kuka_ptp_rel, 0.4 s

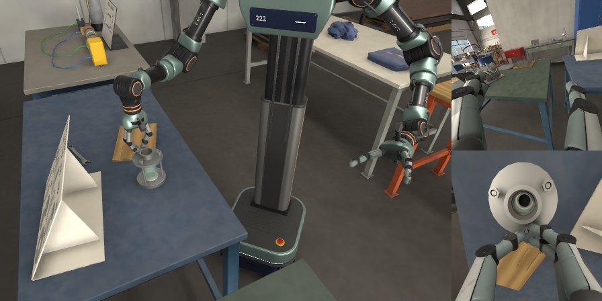R joints 13 25 83 25 -96 27, 481 -402 130, 1 0 -100, 86 -51 1, 4, tips 0 -11 145, 12 11 147, -12 10 146. L joints -31 47 95 4 30 110, 466 382 248, 91 -40 -7, -41 -87 -28, 126, tips 0 75 145, 12 -74 147, -12 -74 147. Torso joints 933. Base. Camera 1235 228 808, -75 -29 -60, -36 93 0

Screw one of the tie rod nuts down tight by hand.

R: PTP_REL {A1 -0.63, A2 -0.27, A3 1.30, A4 -0.26, A5 -0.61, A6 48.53}
R: GRIP(0.0)
R: SET_thumb({thumb_x 0.0, thumb_y 3.3, thumb_z -0.7})
R: SET_index({index_x 0.0, index_y -3.4, index_z -1.4})
L: PTP_REL {A1 -0.14, A2 0.11, A3 0.02, A4 0.32, A5 0.11, A6 -0.23}
